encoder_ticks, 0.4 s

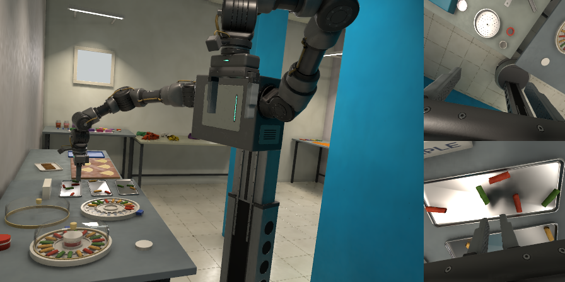R joints 77 68 -114 62 -55 12 -76, 420 -677 58, 0 1 -100, -27 -96 -1, 20. L joints 148 40 -139 97 -81 40 132, 488 403 486, 0 0 -100, 0 -100 0, 110. Torso joints 852. Base. Camera 1010 930 509, -67 -74 -13, -75 66 9
2922,2821,749,2750,1424,2187,1188,20,3728,2498,472,3152,1131,2502,3552,110,852,0,0,2048

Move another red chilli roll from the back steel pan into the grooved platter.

2878,2773,702,2562,1467,2313,1035,20,3729,2498,472,3154,1130,2502,3552,110,852,0,0,2048
